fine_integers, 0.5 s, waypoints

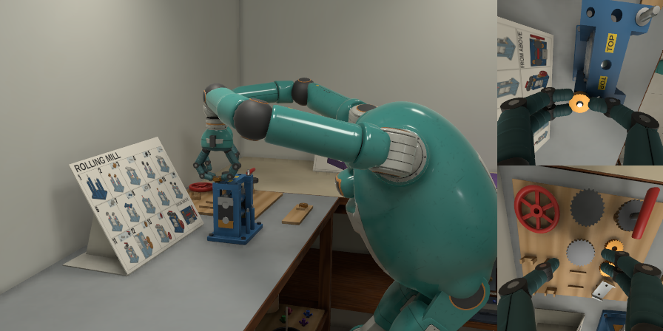R 554 -412 918, -1 0 -100, -100 8 1, 62, tips 0 -40 145, 12 39 146, -12 39 146. L 514 -3 971, 1 0 -100, -98 21 0, 19, tips 0 19 129, 12 -17 130, -12 -17 130. Base. Camera 313 1592 1369, 7 -97 -22, -100 -7 -1
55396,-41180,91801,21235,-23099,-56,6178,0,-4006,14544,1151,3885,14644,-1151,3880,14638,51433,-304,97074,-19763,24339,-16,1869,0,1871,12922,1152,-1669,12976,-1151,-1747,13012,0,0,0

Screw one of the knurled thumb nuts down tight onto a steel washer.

55455,-41169,91777,21267,-23086,-77,6226,0,-3951,14529,1151,3866,14646,-1151,3905,14620,51546,-279,97077,-19840,24361,49,2494,0,2260,12971,1152,-2079,13008,-1151,-2165,13043,-6,7,-3
